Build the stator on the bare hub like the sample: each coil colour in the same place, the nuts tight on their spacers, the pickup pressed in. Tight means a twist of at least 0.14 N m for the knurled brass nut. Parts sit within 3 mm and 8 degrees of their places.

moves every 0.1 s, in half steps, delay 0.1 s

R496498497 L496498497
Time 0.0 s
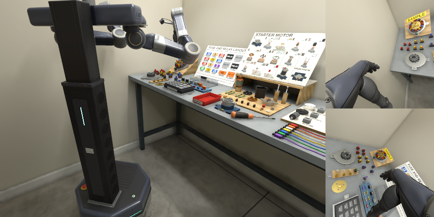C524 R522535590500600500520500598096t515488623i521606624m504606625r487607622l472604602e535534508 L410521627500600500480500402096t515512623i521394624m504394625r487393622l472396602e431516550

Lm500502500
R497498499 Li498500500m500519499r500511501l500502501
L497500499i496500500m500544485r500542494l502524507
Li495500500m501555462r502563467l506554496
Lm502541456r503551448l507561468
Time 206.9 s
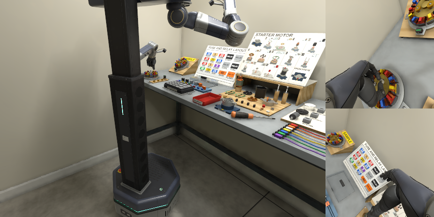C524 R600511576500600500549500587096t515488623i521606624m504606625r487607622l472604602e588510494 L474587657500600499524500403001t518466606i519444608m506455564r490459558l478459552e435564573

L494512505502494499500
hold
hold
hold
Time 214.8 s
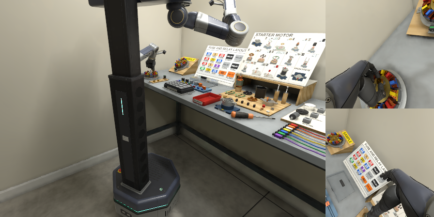C524 R600511576500600500549500587096t515488623i521606624m504606625r487607622l472604602e588510494 L473591659501600500531500405005t518467606i518440608m506455565r490458557l479459552e435564574

L497506499
hold
hold
hold
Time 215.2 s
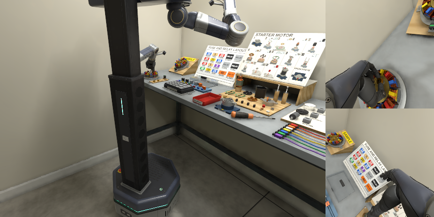C524 R600511576500600500549500587096t515488623i521606624m504606625r487607622l472604602e588510494 L473592659501600500531500405005t518467606i518440608m506455565r490458557l479459552e435564573

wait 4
Lt500498499i501503499
Lt500501500i500501500
Lt500502500i500498500
L499500498t500503500i499497500
Lt500504500i500496499
Lt500502500
Li500497500m500501502r500500502l500500502
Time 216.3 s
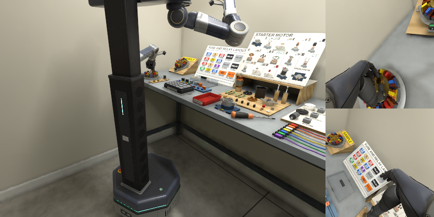C524 R600511576500600500549500587096t515488623i521606624m504606625r487607622l472604602e588510494 L473592659501600500531500405010t518471606i518437608m506455565r490458557l479459552e435564573

Li499499500m500501505
L496490497t499502500i499498500m500501507r501503504l501503503
L498474496500502500500m500500506r501503504l501502503
L500468473500506500500m500500504r500502504l501501503
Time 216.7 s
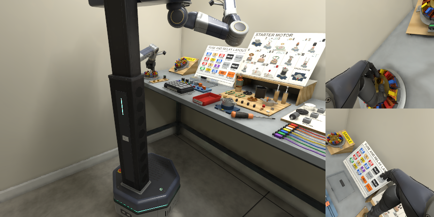C524 R600511576500600500549500587096t515488623i521606624m504606625r487607622l472604602e588510494 L473592659501600500531500405011t518472606i518435608m506456568r490458559l478459554e435564573

L505474435500514500500l500500502
L509486406500520500500r500500502l500500502
L508496395501522502500m500500501l500500502
L508506395500522500500r500499501
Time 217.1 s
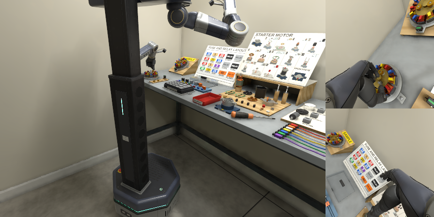C524 R600511576500600500549500587096t515488623i521606624m504606625r487607622l472604602e588510494 L475586646501600500522500402014t517474606i517433608m506457573r490461564l479461558e429565567

L508516400498518501500r500499501l500500501
L508528409498514501500
L507542420
L505542435499504498500r500500501
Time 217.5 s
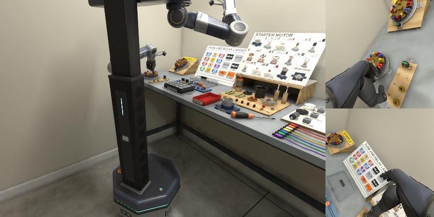C524 R600511576500600500549500587096t515488623i521606624m504606625r487607622l472604602e588510494 L476589627500600501509501400014t517474606i517433608m506457574r490460565l479461559e416564556

L504532453500504500500
L502520472
hold
hold
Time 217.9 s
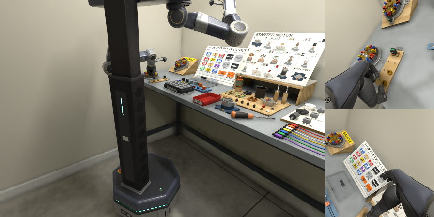C524 R600511576500600500549500587096t515488623i521606624m504606625r487607622l472604602e588510494 L478597613500600501506501400014t517474606i517433608m506457574r490460566l479461559e409562553

L497498499
hold
L496506500
L495520503499500498500
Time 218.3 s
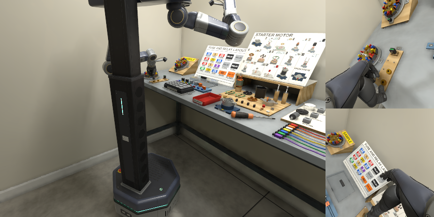C524 R600511576500600500549500587096t515488623i521606624m504606625r487607622l472604602e588510494 L478597613500600500506500400014t517474606i517433608m506457574r490460566l479461559e409562553

L496528502
L496528502
L496520500t501495500i501505500
L497508499
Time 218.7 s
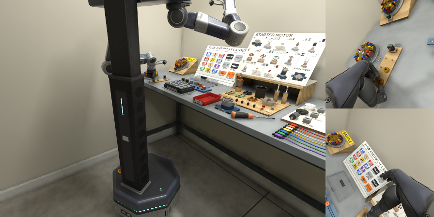C524 R600511576500600500549500587096t515488623i521606624m504606625r487607622l472604602e588510494 L478602614500600500506500400014t517474606i517433608m506457574r490460566l479461559e408562552

Lt500496500i501505500
Lt500498500i501505500
Li500505500
Lt500501500i500501500
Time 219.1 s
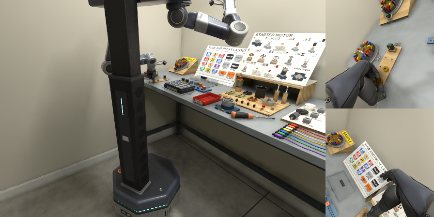C524 R600511576500600500549500587096t515488623i521606624m504606625r487607622l472604602e588510494 L478604614500600500506500400006t518469607i519440608m506457574r490460566l479461559e408562552

L497500499t500499498i500502498m500500499r500500499
Lt500498498i500503497m500500497r500500497l501500497
L497492499
L497476499t500497499i500504499m500500497r500500497
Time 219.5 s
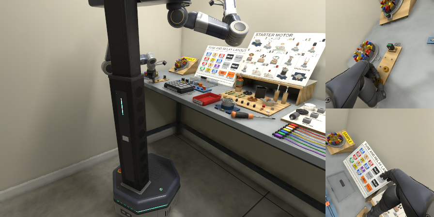C524 R600511576500600500549500587096t515488623i521606624m504606625r487607622l472604602e588510494 L478603614500600500506500400005t518469606i518441607m507456572r490460564l479461558e408562552

L496454502500502500500m500500497r500500497l500500497
L496428506500504500500i501504499m500500497r500500497
L489428528497514499500m500500497r500500497
L479452562497530499500m500500497l500499498
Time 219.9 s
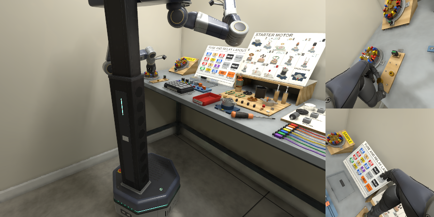C524 R600511576500600500549500587096t515488623i521606624m504606625r487607622l472604602e588510494 L478591615501600500503500400004t518467606i518440608m507456569r491460561l479461554e410562553

L471476586500544500500
L467492595500548500500m500499498r499499499
L466498597502548499500
L467500599502550499500m500499498r500499499l500499499
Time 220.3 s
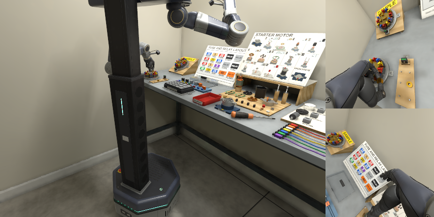C524 R600511576500600500549500587096t515488623i521606624m504606625r487607622l472604602e588510494 L472587634500600498471498404004t518467606i519440608m507456566r490460559l479460553e416563553

L468500597502550499500
L468500592502548499500
L474506573502538499500r500499499
L485514541502522499500
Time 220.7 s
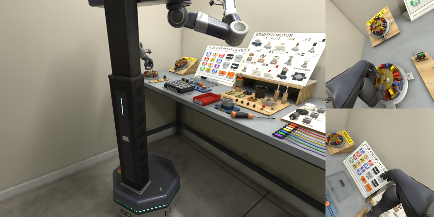C524 R600511576500600500549500587096t515488623i521606624m504606625r487607622l472604602e588510494 L465587655500600499439499421005t518467606i519440608m507455564r490459558l478459552e429565566

L492516515503510501500
hold
hold
hold
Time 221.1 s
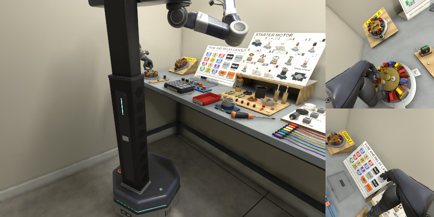C524 R600511576500600500549500587096t515488623i521606624m504606625r487607622l472604602e588510494 L464590659500600499433500425005t518467606i519440608m507455564r490458558l478459552e432564571

hold
hold
hold
L497500499
L498502501
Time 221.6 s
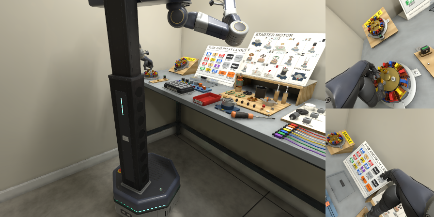C524 R600511576500600500549500587096t515488623i521606624m504606625r487607622l472604602e588510494 L464590659500600500433500425005t518467606i519440608m507455564r490458558l478459552e432564570

L498504501
L497506499
L497508499
L497508499
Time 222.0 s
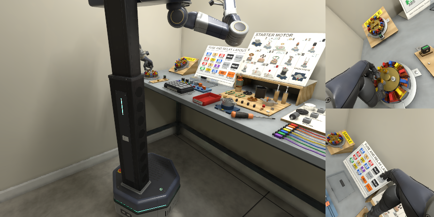C524 R600511576500600500549500587096t515488623i521606624m504606625r487607622l472604602e588510494 L464591659500600500433500425005t518467606i519440608m507455564r490458558l478459552e432564570

L497508499
L497506499
hold
hold
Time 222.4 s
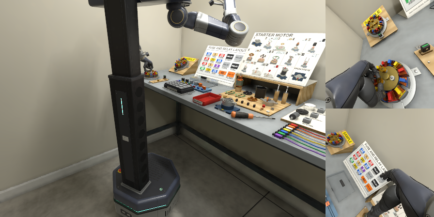C524 R600511576500600500549500587096t515488623i521606624m504606625r487607622l472604602e588510494 L464592659500600500433500425005t518467606i519441608m507455564r490458558l478459552e432565570

Lt500499500i500503499
Lt500500499i500501500
Lt500502500i500498500
Lt500503501i500497500
Lt500504501i500496499
L499500498i500497500
Lt500500499i500497500m500501503r500500502l500500502
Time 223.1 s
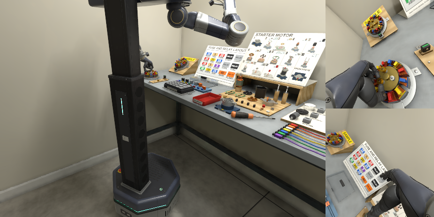C524 R600511576500600500549500587096t515488623i521606624m504606625r487607622l472604602e588510494 L464592659500600500433500425010t518471607i518437608m507455564r490458558l478459552e432565570

Lt500499499i499498500m500501506r500500504l500501504
L497490499t500501500i499497500m500501507r500501503l500501503
L498474496t500502500m500500506l501502503
L509468478499496498500m500500504r500500502l501501503
